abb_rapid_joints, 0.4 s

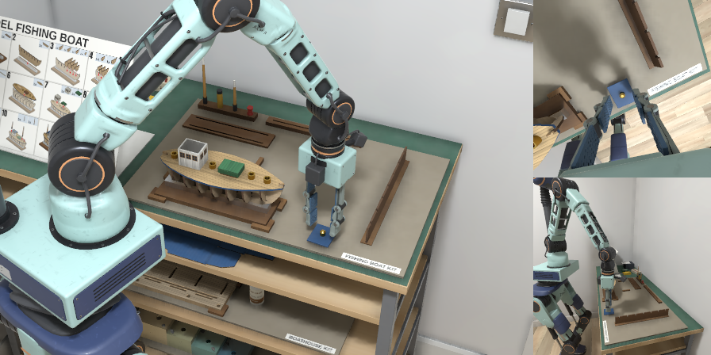R joints 41 37 14 113 -16 32 -19, 421 -220 861, 0 0 -100, 6 -100 0, 43. Torso joints 378. Camera -630 -931 2017, 60 49 -64, 64 -77 0
MoveAbsJ [40.8,36.9,13.9,113.1,-16.1,31.8,-19.2], vmax, fine, tool0;
g_MoveTo 42.9;
Set_torso [378.2];

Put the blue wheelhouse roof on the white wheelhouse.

MoveAbsJ [40.6,39.5,13.3,112.8,-16.5,29.6,-19.2], vmax, fine, tool0;
